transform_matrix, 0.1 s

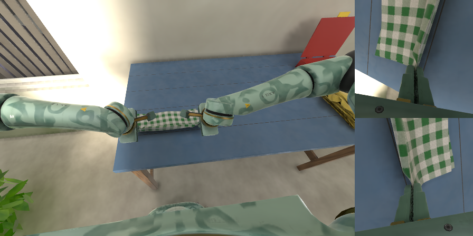R 444 -144 49, 40 1 -92, 92 -1 40, 2. L 452 126 49, 41 -1 -91, -91 1 -41, 3. Base. Head -7 54. Camera 161 -9 509, 58 -7 -81, -12 -99 0
right matrix: 0.005 0.917 0.400 0.444 1.000 -0.009 0.006 -0.144 0.009 0.400 -0.917 0.049; gripper: 0.002
left matrix: -0.009 -0.912 0.409 0.452 -1.000 0.007 -0.007 0.126 0.004 -0.409 -0.912 0.049; gripper: 0.003
base: 0.000 0.000 0.000
head: -0.120 0.949

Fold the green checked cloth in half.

right matrix: 0.006 0.913 0.407 0.427 1.000 -0.009 0.007 -0.144 0.010 0.407 -0.913 0.036; gripper: 0.000
left matrix: -0.009 -0.907 0.422 0.435 -1.000 0.007 -0.008 0.126 0.004 -0.422 -0.907 0.036; gripper: 0.005
head: -0.119 0.946
